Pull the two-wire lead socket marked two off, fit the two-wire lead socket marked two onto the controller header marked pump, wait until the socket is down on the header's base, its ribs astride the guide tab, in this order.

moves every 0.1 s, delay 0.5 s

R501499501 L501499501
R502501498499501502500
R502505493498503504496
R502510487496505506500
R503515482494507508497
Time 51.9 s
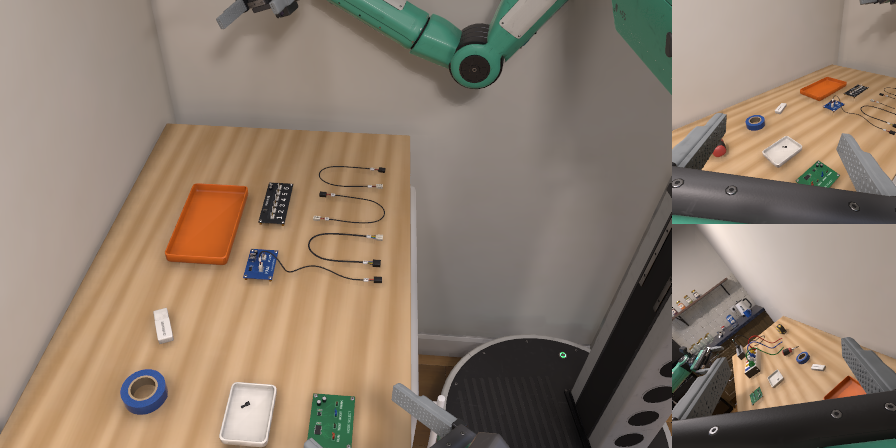C542 R466601493458507409418540541110e572634522 L507632329433517572574523563110e630630325

R503518476493510509500
R504520473493512509497
R504521472493514508500
R504522471492515506500
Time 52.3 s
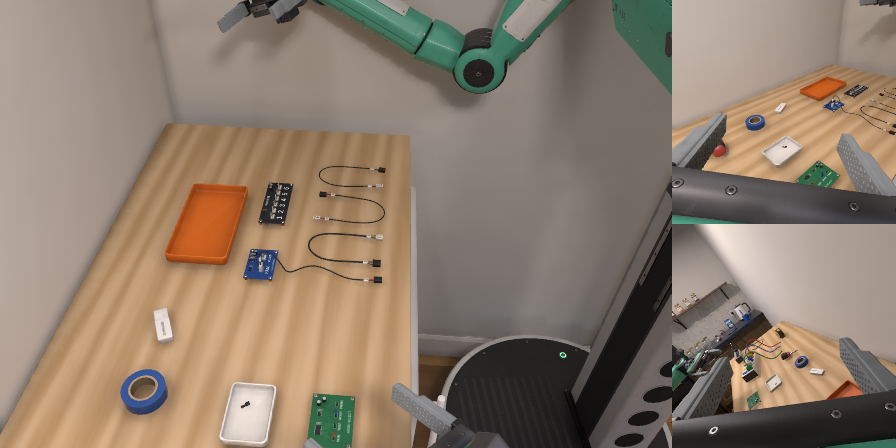C542 R467604490454502411418537543106e576636517 L507632329433517572574523563110e630630325

R503515480494511504500e522503469
R502506492e512504503
Re505505526
R501500504500500500500e504504532
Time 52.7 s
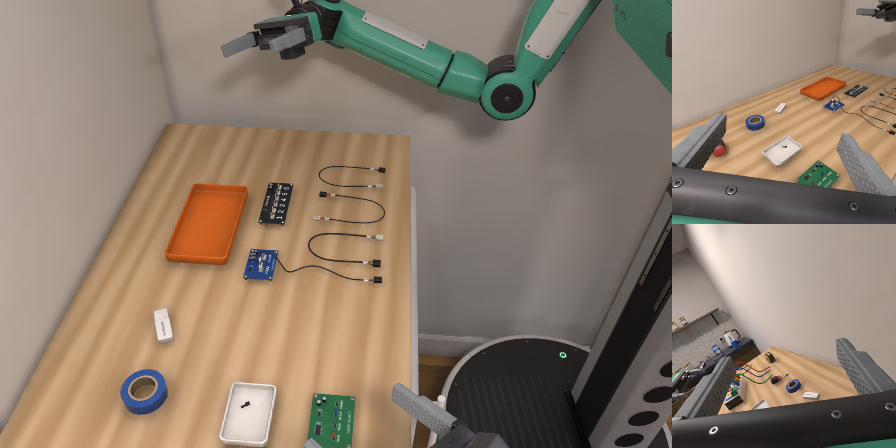C542 R467611480443488419420531552100e584641504 L507632329433517572574523563110e630630325

R501501501500501500497e505503530
R503508489498507500500e513504508
R504517478496512500500e521504477
R504513482497510500500e516502480
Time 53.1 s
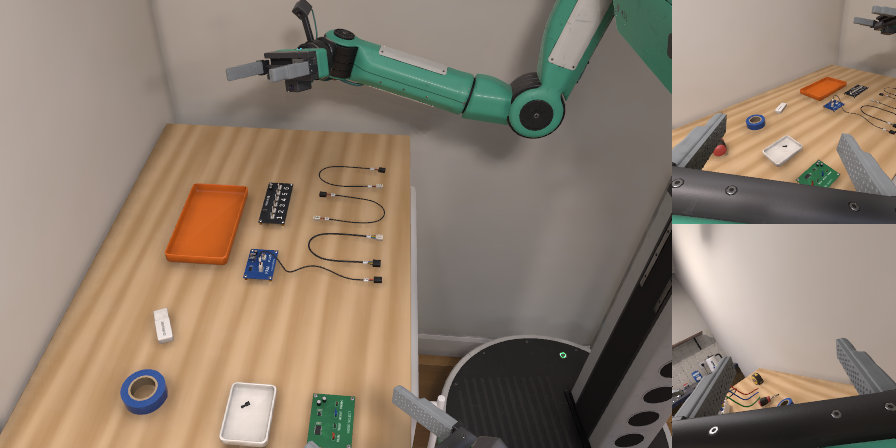C542 R468617473433480428426531560100e595644496 L507632329433517572574523563110e630630325

R502504493e505501504
R500500502500501501497e499501520
R501508497499504499500e505501511
R503517484499511497497e515501483
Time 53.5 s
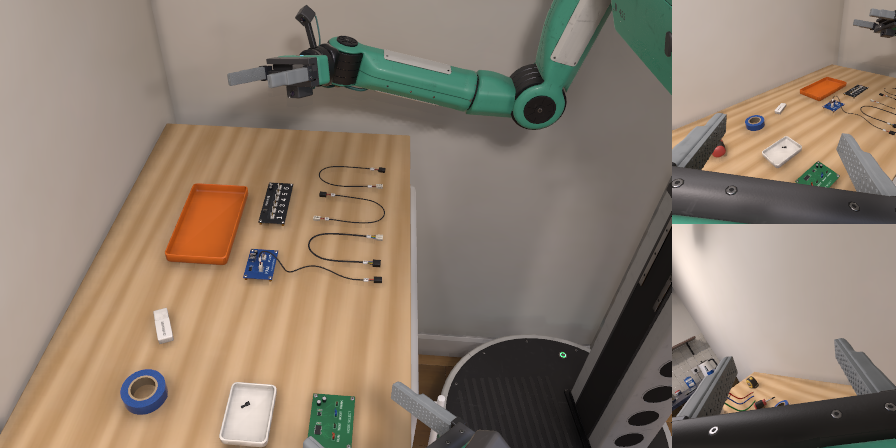C542 R468621469427478435432533566097e601645499 L507632329433518572574523563110e630630325

R505522473499516496500e521500460
R505523471500516494500e519498460
R504517479501512495500e511499485
R502507494e501502515
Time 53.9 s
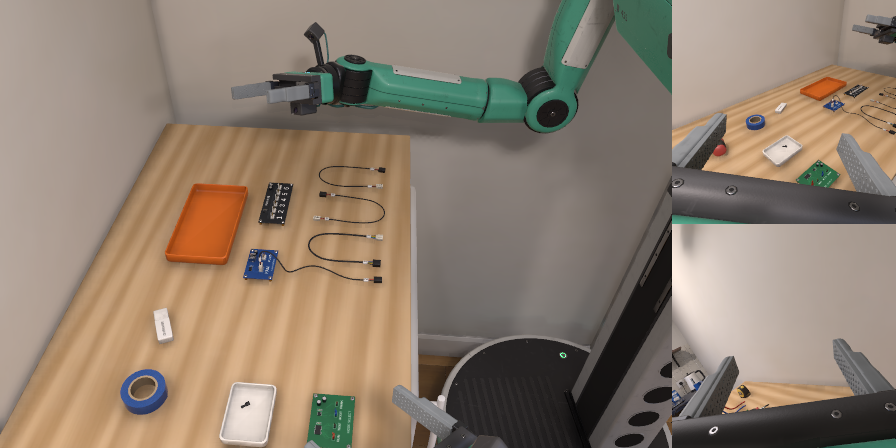C542 R468622466424477439435534568094e602646502 L507632329433517572574523563110e630630325

Re494503529
Re492502529
R501500501e493501524
R502501498500501499497e494500518
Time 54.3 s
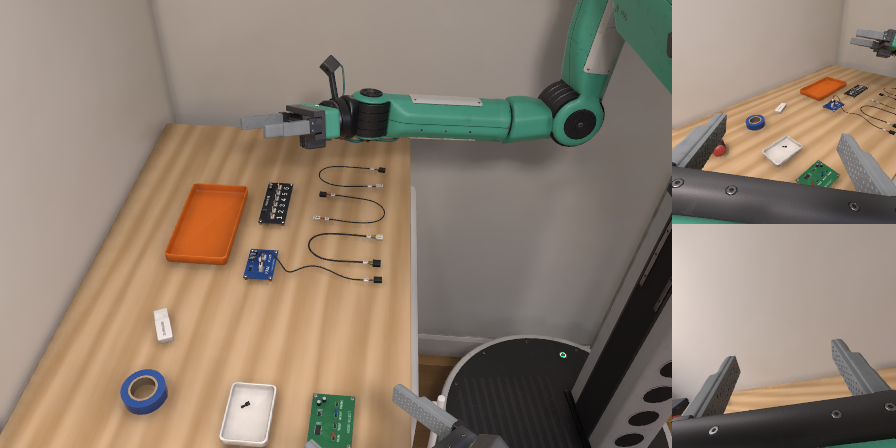C542 R470632454410484459456538581091e611646490 L507632328433517572574523563110e630630325

R503509490501505496500e498500504
R503518482503510492497e501500490
R504523478504513490500e496499492
R504524478505512488497e491499497
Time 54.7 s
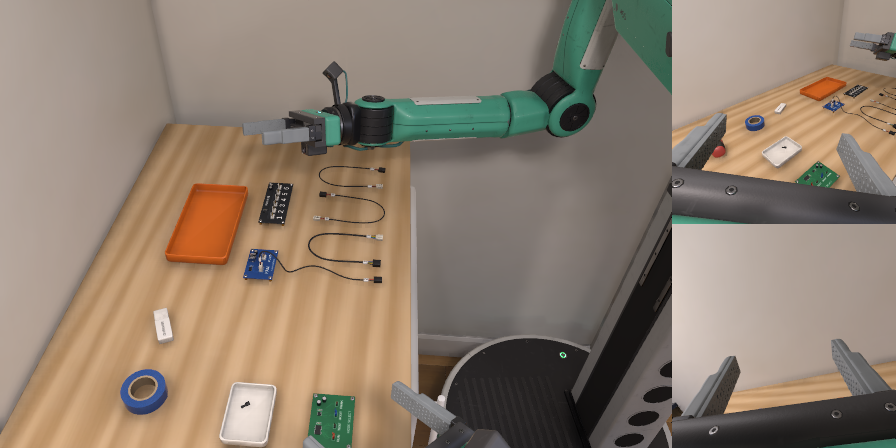C542 R469633455410484459457539581091e610647499 L507632330433518572574523563110e630630325

R504523481507511488500e487498496
R504525481508509487497e487497491
R504524482508508486500e488497485
R504523483508507486497e488496481
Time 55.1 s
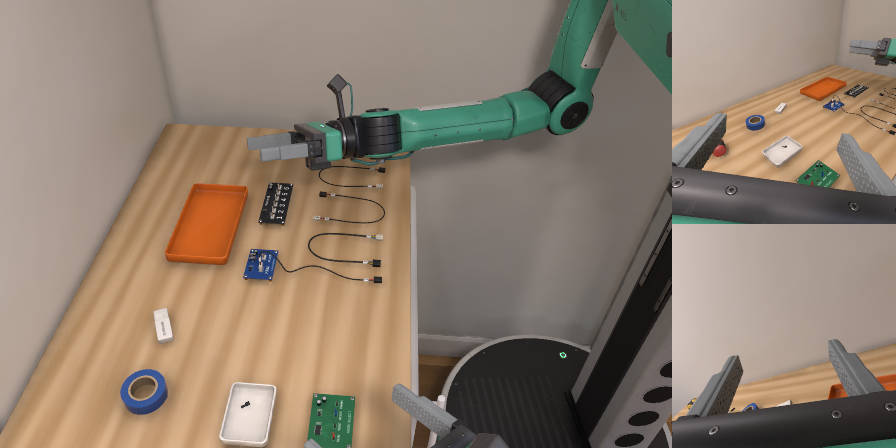C542 R470639449405493469468539586085e609647501 L507632329433517572574523563110e630630325

R504522484509506486500e488495481
R503522486510505486500
R503522488511503486500
R503521489511502486500e482494487
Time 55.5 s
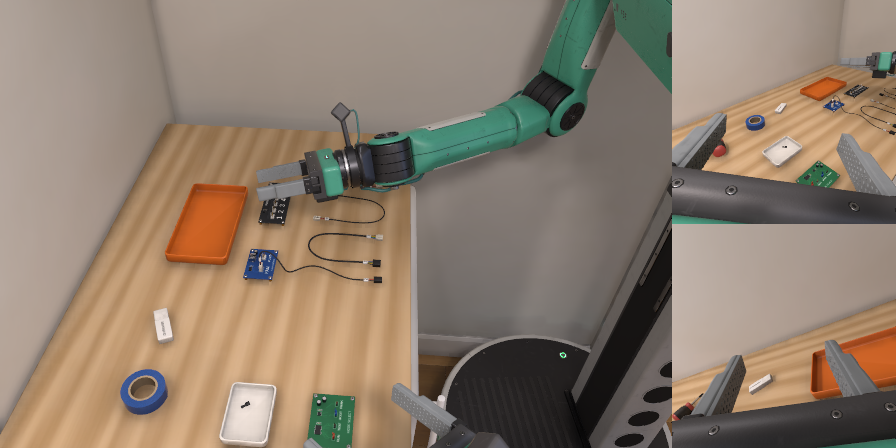C542 R471650440402514484490534594079e605646498 L507632329433517572574523563110e630630325

R502518492510502488500e476493495
R501516496509502489500e475493500
R500513499507501491500e479494500
R500509500506501493500e483495500
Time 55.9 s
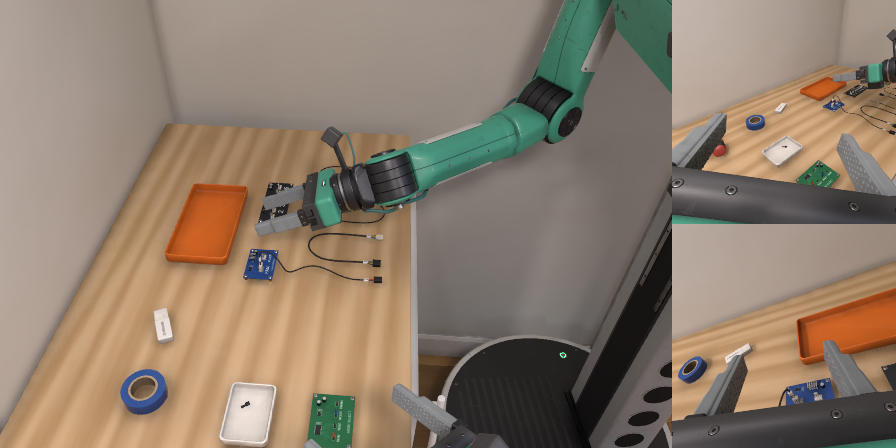C542 R473662432407538497504518598076e599643488 L507632329433517572574523563110e630630325

R501506501504500496500e486495501
R501504501502500497500e489496503
hold
hold
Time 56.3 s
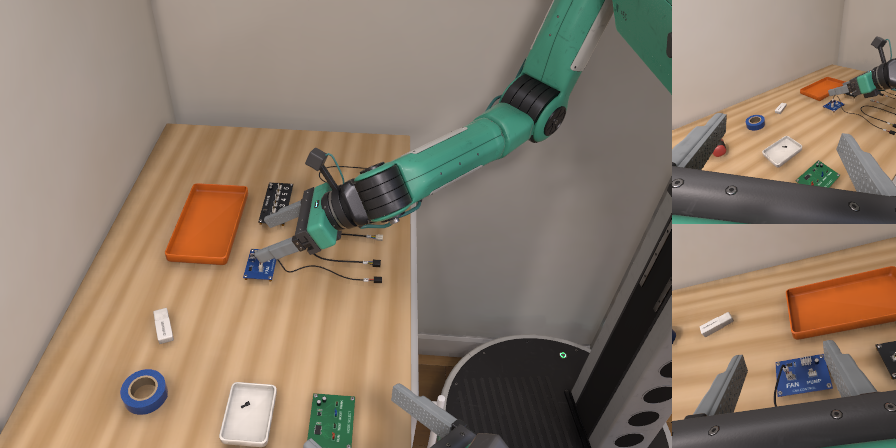C542 R473669430414551505509504600076e592641487 L507632329433517572574523563110e630630325

R501499501500500500500
hold
hold
hold
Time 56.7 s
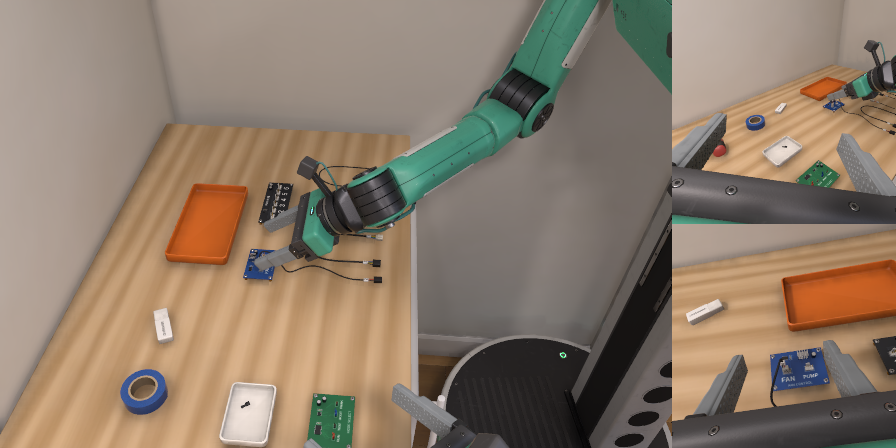C542 R472672429417556509509498600076e586640489 L507632329433517572574523563110e630630325

R501498502
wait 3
R499501501500500500460
R497505500500500500460
R495509500500500500460
R493512500500500500480
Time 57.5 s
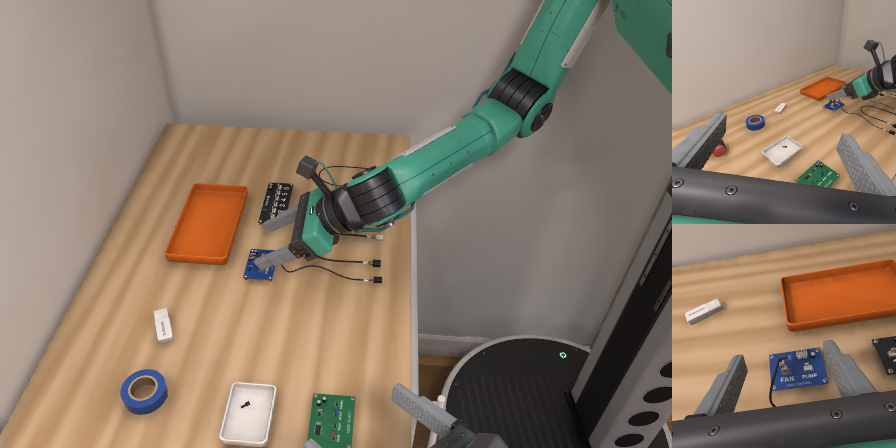C542 R472671430418556509509498600076e586640489 L507632329433517572574523563110e630630325

R493513500
R495512500
R497509501e491496501
R498507501e490497504
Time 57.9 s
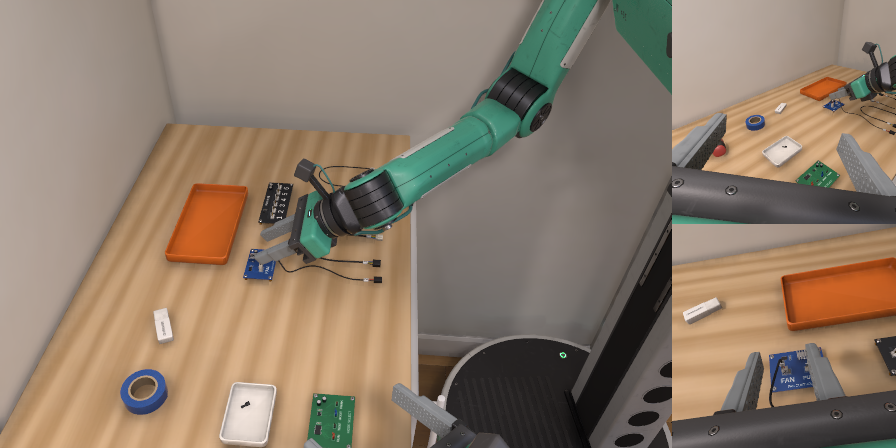C542 R471674429418556509509498600024e585639488 L507632329433517572574523563110e630630325

R499505502e493497503
R500503502
hold
R501499500
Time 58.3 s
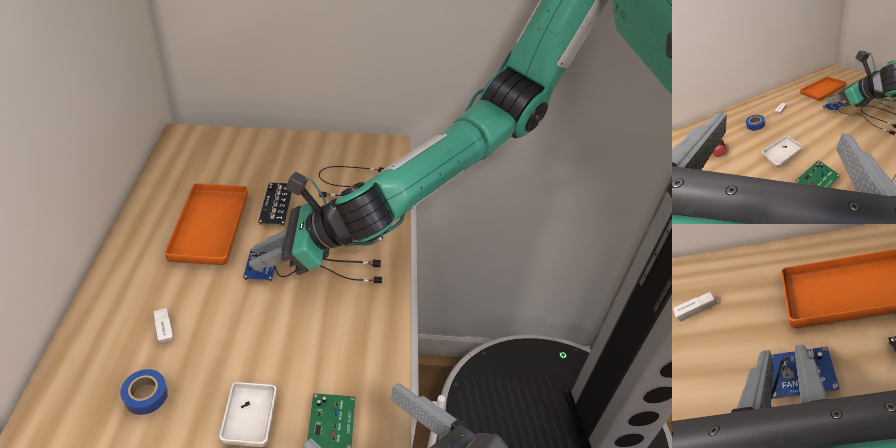C542 R468679429418556509509498600023e583638486 L507632329433517572574523563110e630630325

hold
R501499501
hold
R501499501500500501478
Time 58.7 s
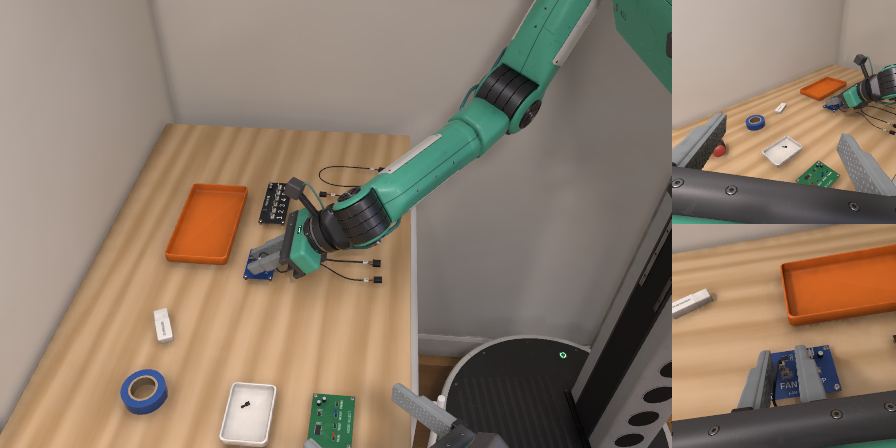C542 R467681429418556509509498600023e580637488 L507632329433517572574523563110e630630325

hold
hold
hold
hold
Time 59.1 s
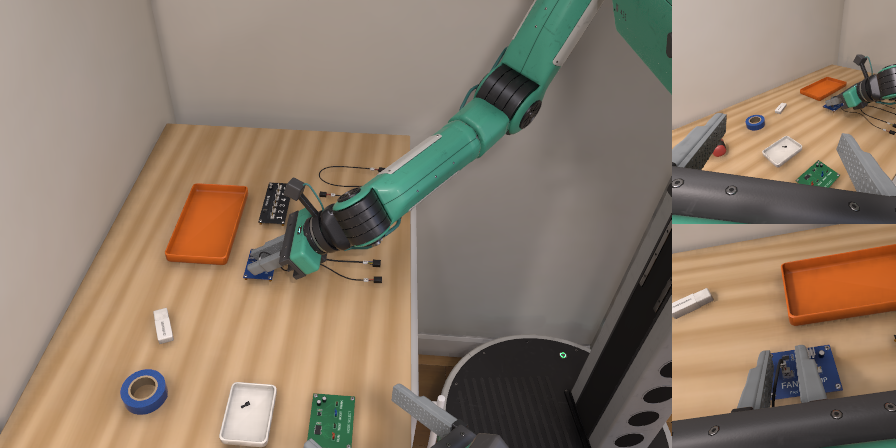C542 R467681429418556509509498600023e580637487 L507632329433517572574523563110e630630325

hold
R501497501
R501495501
R501493501
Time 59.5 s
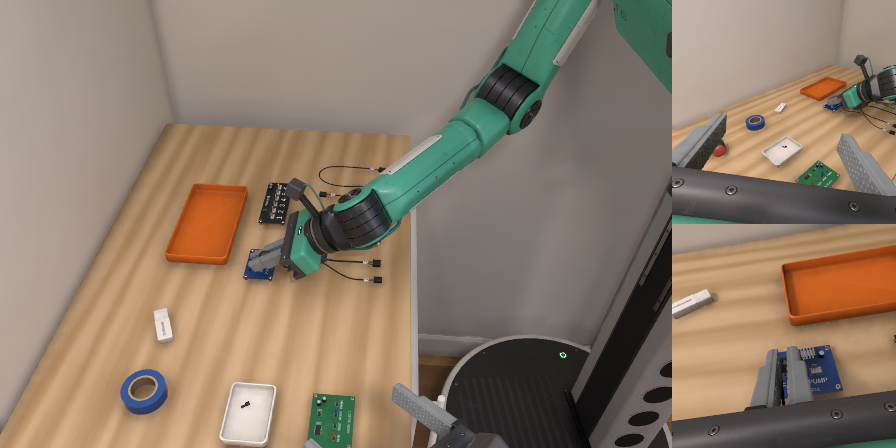C542 R467681429417555509509498600007e580637487 L507632329433517572574523563110e630630325

R501491501
R501491501
R501494501500500500500
R501497501
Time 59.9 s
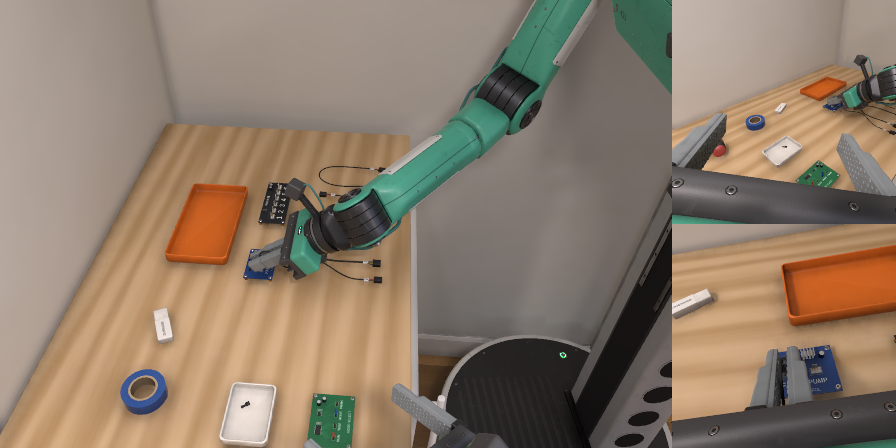C542 R467681429417556509509498600007e580637487 L507632329433517572574523563110e630630325

R501498501
hold
hold
R502499505
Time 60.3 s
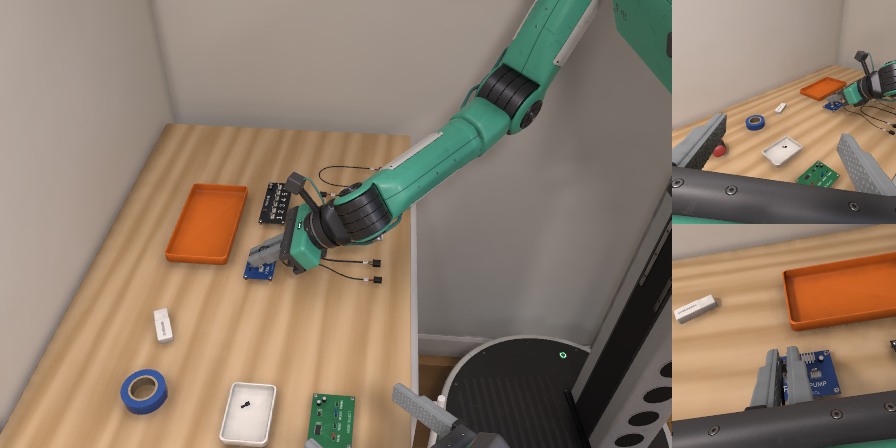C542 R468678429417555509509498600007e581637488 L507632329433517572574523563110e630630325

R502499509
R502499512
R502499513
R502499512
R502500510
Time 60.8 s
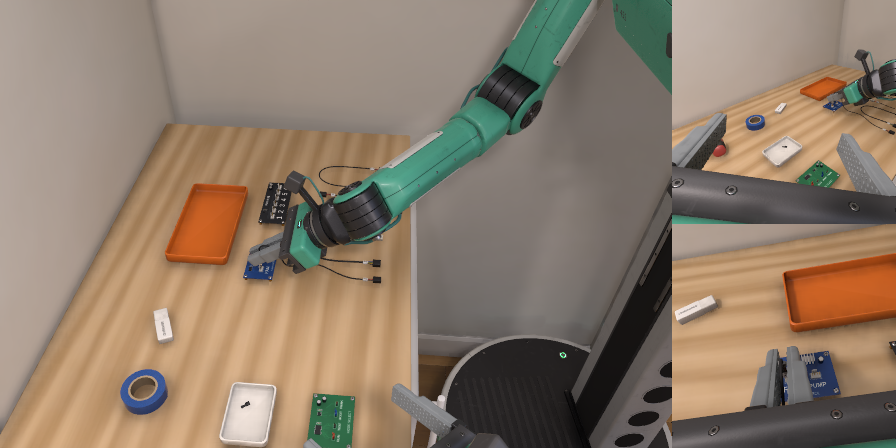C542 R468678429417556509509498600007e581637488 L507632329433517572574523563110e630630325

R501501507
R501502504
hold
hold
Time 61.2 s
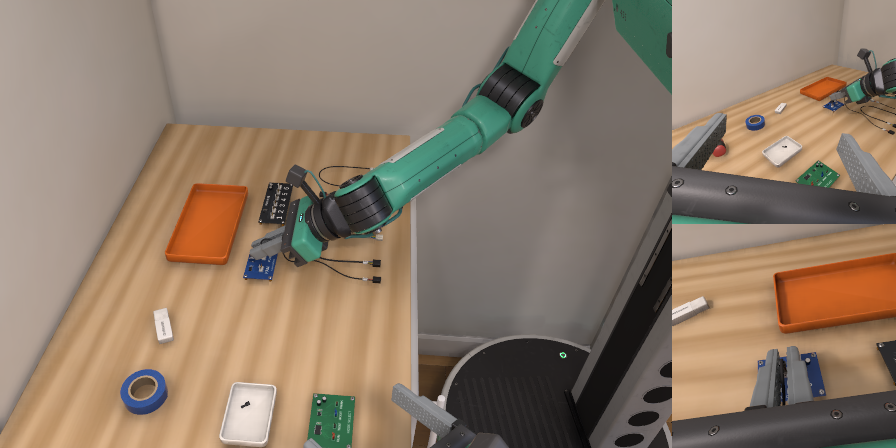C542 R468678433417556509509498600007e582638491 L507632329433517572574523563110e630630325

hold
R501500501
R501502501
R501503501e496499501
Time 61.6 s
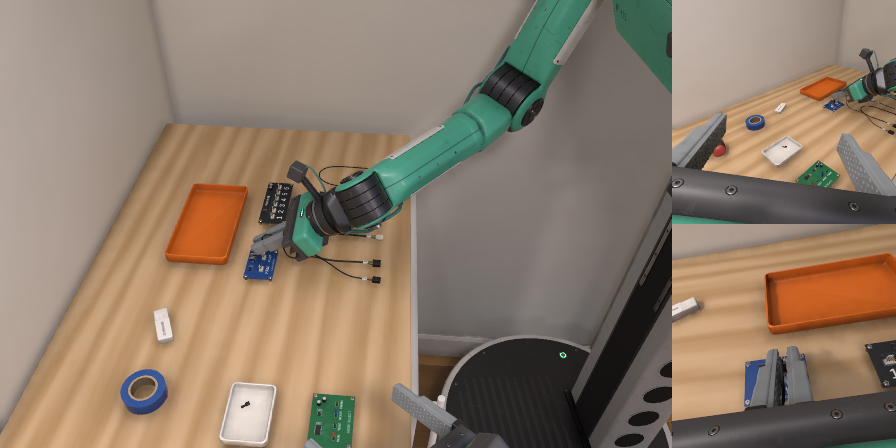C542 R468679436417556509509498600007e583639493 L507632329433517572574523563110e630630325

R501503501
R501504501
R501504501
R501505501
R501505502
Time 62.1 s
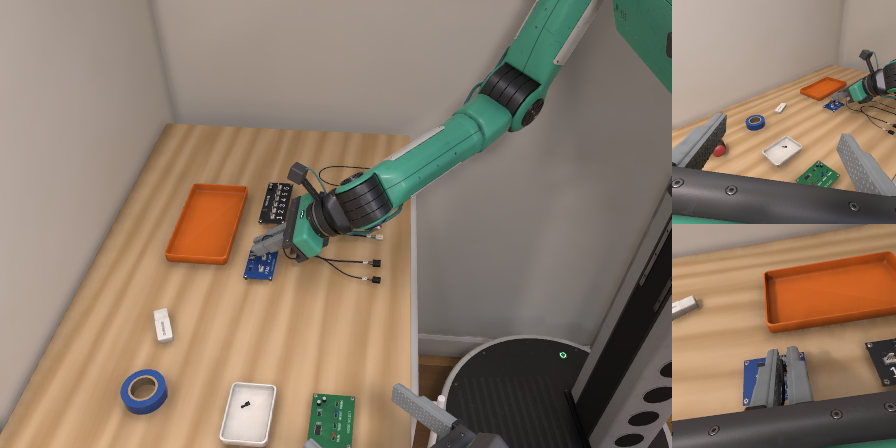C542 R468679436417556509509498600007e583639493 L507632329433517572574523563110e630630325

R501503502
hold
hold
hold
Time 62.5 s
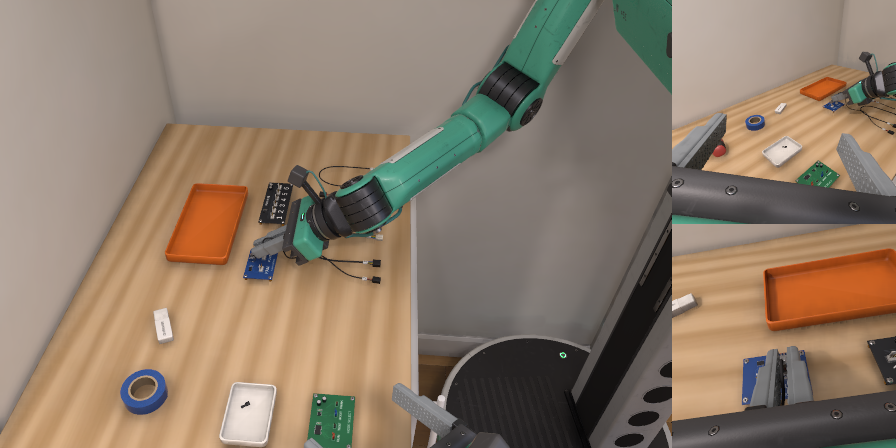C542 R468681436417555509509498600007e583639493 L507632329433517572574523563110e630630325

hold
R501501502
R501499502
hold
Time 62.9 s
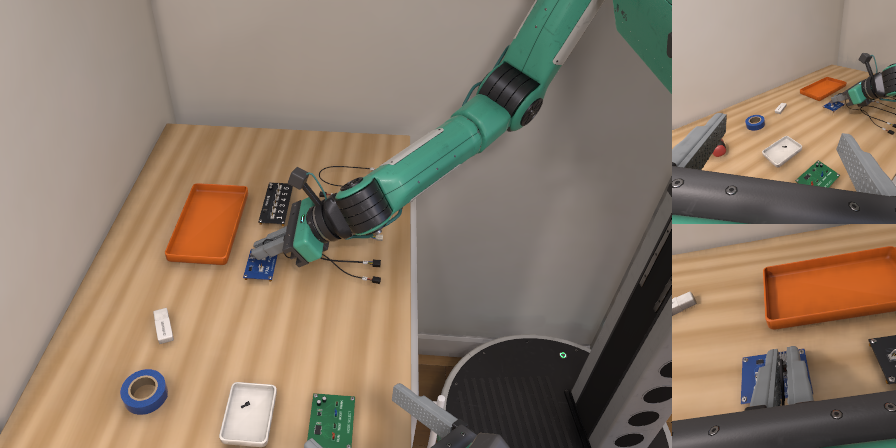C542 R468681436417555509509498600007e583639493 L507632329433517572574523563110e630630325

hold
hold
R501499501500500500515
R501500501
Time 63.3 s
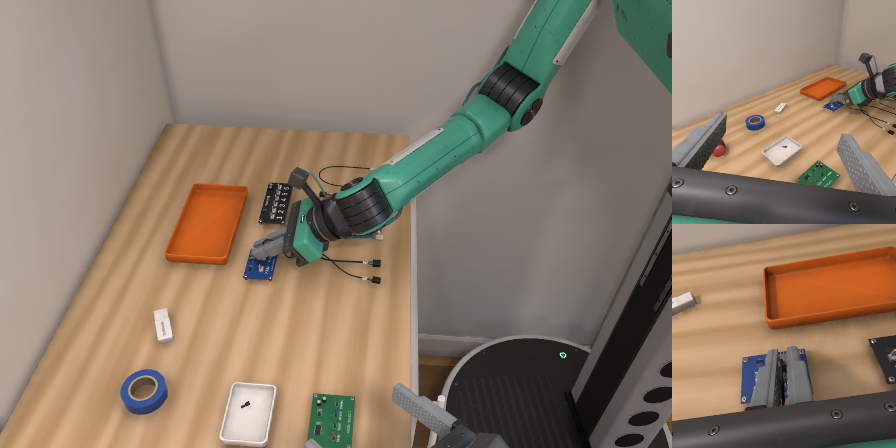C542 R468681436417555509509498600007e583639493 L507632329433517572574523563110e630630325

hold
R501499501
hold
hold
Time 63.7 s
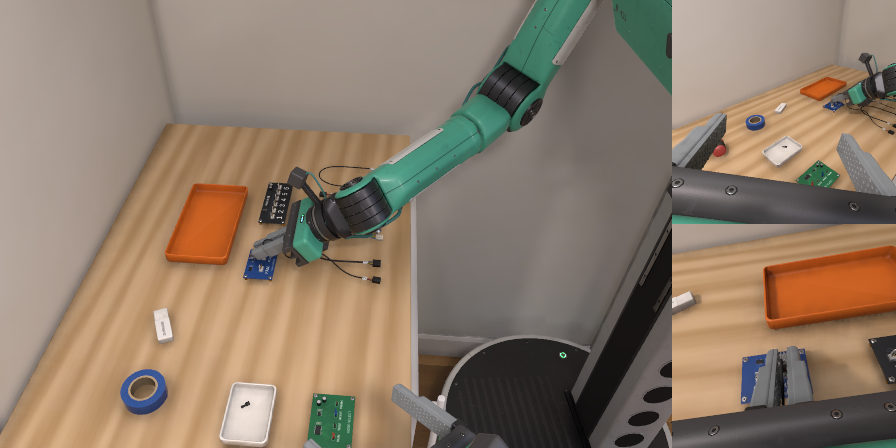C542 R468681436417556509509498600007e583639493 L507632329433517572574523563110e630630325

hold
hold
R502494501500500500505
R504489501500500500515
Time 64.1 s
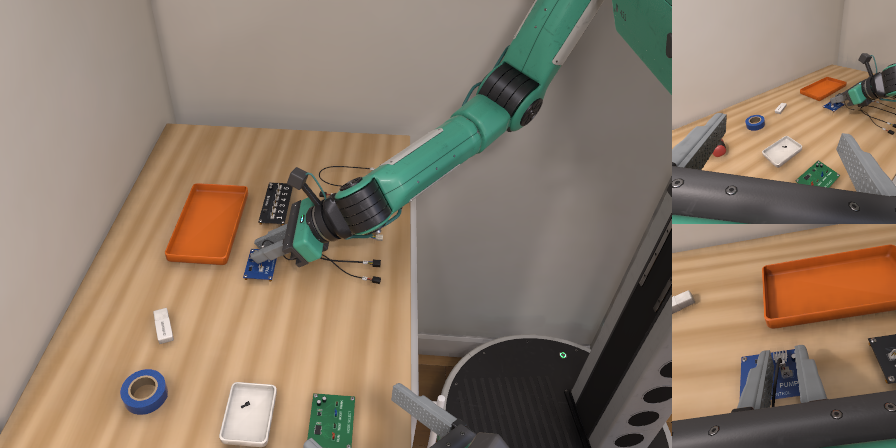C542 R468682436417556509509498600022e583639493 L507632329433517572574523563110e630630325

R505483501
R507479500500500500515e502501504
R510474500e503501504
R512470500500500500511e505502503
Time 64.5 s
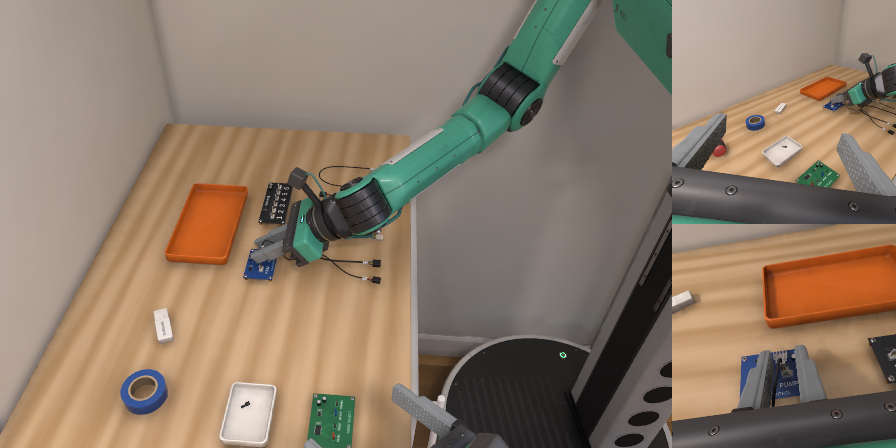C542 R468682436417556509509498600022e583639493 L507632329433517572574523563110e630630325

R513471499e505502501
R512475499500500500507e505502501
R511480500e504501500
R510483500500500500505e503501500
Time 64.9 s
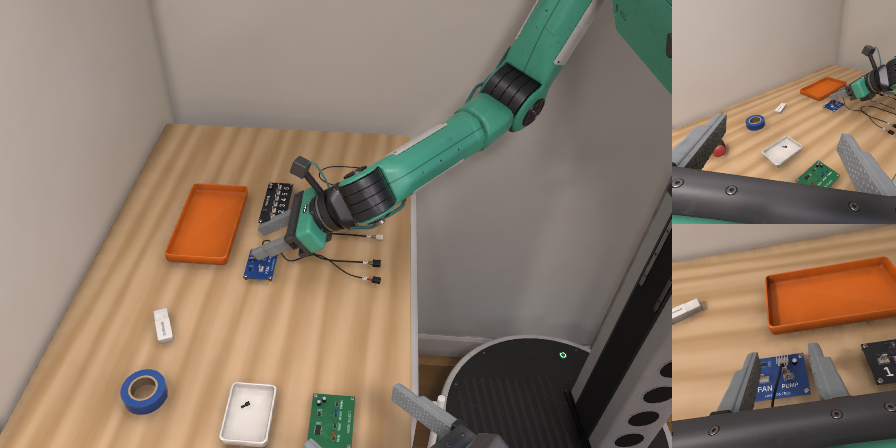C542 R471674436418556509509497600052e585640495 L507632329433517572574523563110e630630325

R508487500
R506490501
hold
hold
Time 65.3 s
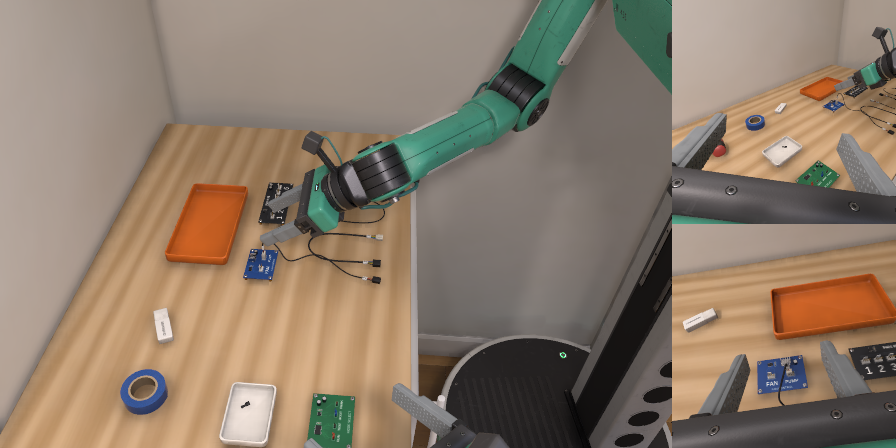C542 R476662435418556508508498600071e587641496 L507632329433517572574523563110e630630325

hold
hold
hold
hold
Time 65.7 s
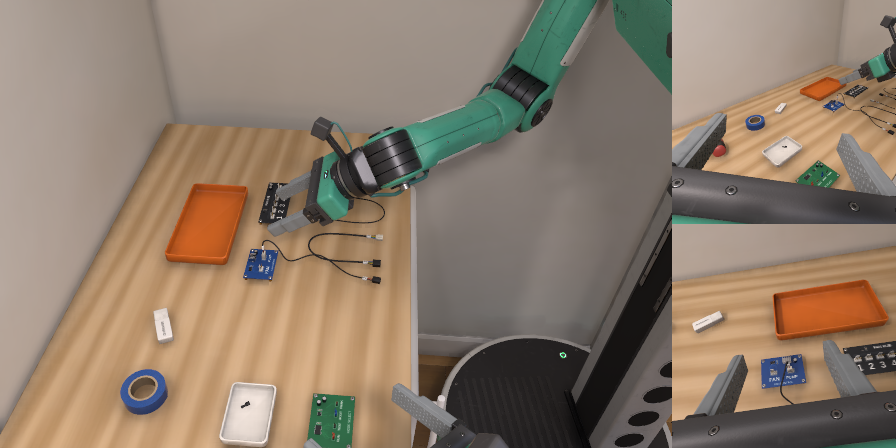C542 R478657435418556508508498600076e588642496 L507632329433517572574523563110e630630325

hold
hold
hold
hold
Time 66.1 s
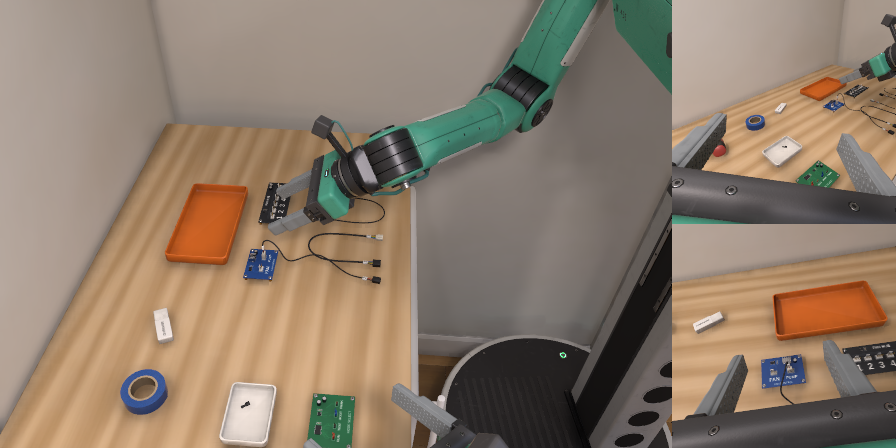C542 R478657435418556508508497600076e589642496 L507632329433517572574523563110e630630325

hold
hold
hold
hold
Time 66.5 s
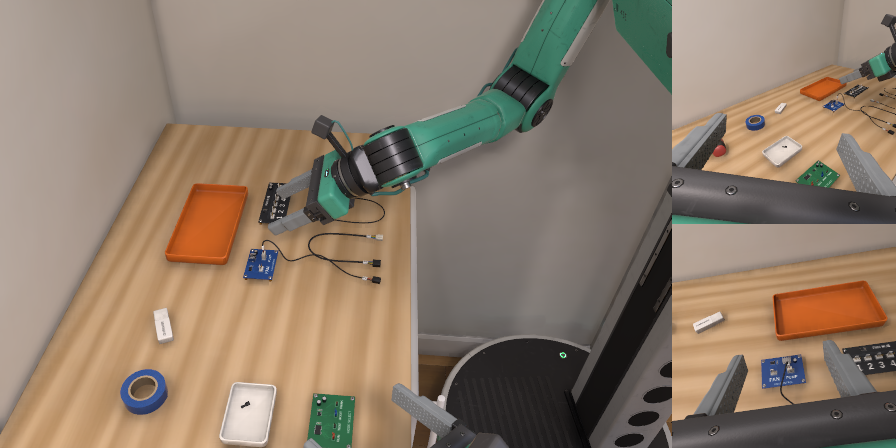C542 R478657435418556508508497600076e589642496 L507632329433517572574523563110e630630325

hold
hold
hold
hold
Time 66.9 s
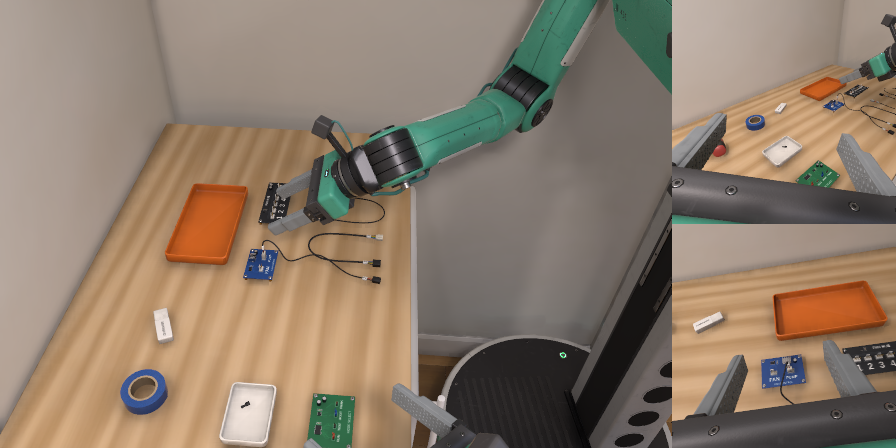C542 R478657435418556508508497600076e589642496 L507632329433517572574523563110e630630325

hold
hold
hold
hold
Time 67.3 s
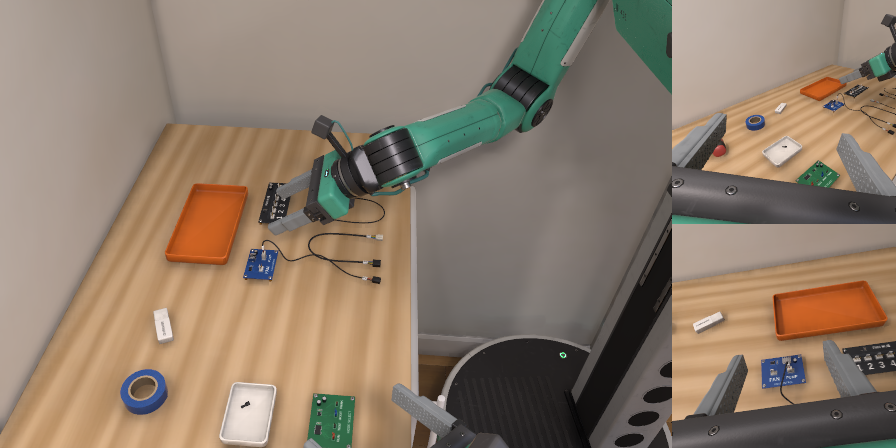C542 R478657435418556508508497600076e589642496 L507632329433517572574523563110e630630325

done
